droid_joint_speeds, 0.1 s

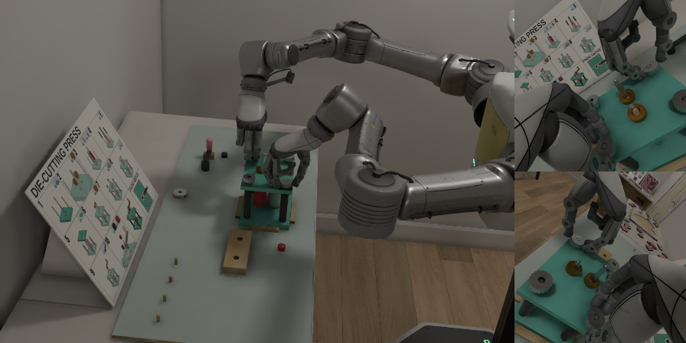R joints 84 47 -63 91 109 -66 -29, 669 -44 140, 1 -1 -100, 2 100 -1, 27, tips 15 30 134, 26 73 135, 6 73 135, -11 43 70. L joints 84 52 -73 131 58 -94 102, 580 76 139, -1 -1 -100, -100 -9 1, 26, tips 15 -30 134, 25 -73 136, 7 -72 135, -11 -43 70. Torso joints 586. Base. Camera 562 1414 958, 6 -86 -51, -99 -10 5

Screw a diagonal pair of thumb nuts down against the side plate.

[-0.01, 0.31, -0.19, 0.61, -0.31, 0.71, 1.06, 0.82, 0.002, 0.012, 0.000, 0.001, -0.013, 0.001, 0.000, -0.019, -0.001, 0.000, 0.000, 0.000, 0.10, 0.34, -0.24, 0.24, -0.29, 0.72, -0.66, 0.81, -0.007, 0.022, 0.000, 0.000, 0.026, 0.000, 0.000, 0.024, 0.000, 0.000, 0.000, 0.000, 0.001, 0.000, 0.000, 0.00]
